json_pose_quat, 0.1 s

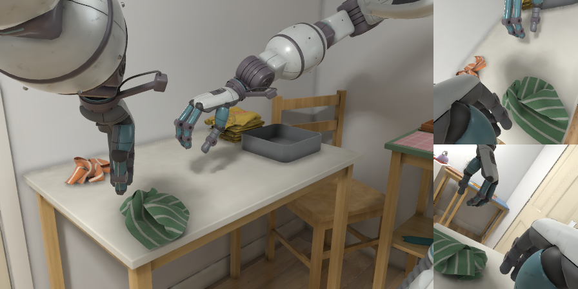R 546 33 130, 14 35 -93, 34 86 37, 36, tips 21 30 153, 30 86 154, 6 86 155. L 462 335 148, -9 9 -99, -75 65 13, 36, tips 21 -30 153, 30 -86 155, 6 -86 154. Camera -117 753 439, 61 -73 -30, -77 -64 0
{"right": {"position": [0.546, 0.033, 0.130], "rotation": [0.039, 0.183, 0.965, 0.186], "gripper": 0.036, "thumb": [0.021, 0.030, 0.153], "index": [0.030, 0.086, 0.154], "middle": [0.006, 0.086, 0.155]}, "left": {"position": [0.462, 0.335, 0.148], "rotation": [0.023, 0.415, -0.908, -0.059], "gripper": 0.036, "thumb": [0.021, -0.030, 0.153], "index": [0.030, -0.086, 0.155], "middle": [0.006, -0.086, 0.154]}}

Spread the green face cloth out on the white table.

{"right": {"position": [0.542, 0.054, 0.118], "rotation": [0.029, 0.123, 0.968, 0.216], "index": [0.030, 0.087, 0.154]}, "left": {"position": [0.459, 0.331, 0.137], "rotation": [0.020, 0.403, -0.913, -0.051], "index": [0.030, -0.085, 0.155], "middle": [0.006, -0.085, 0.154]}}
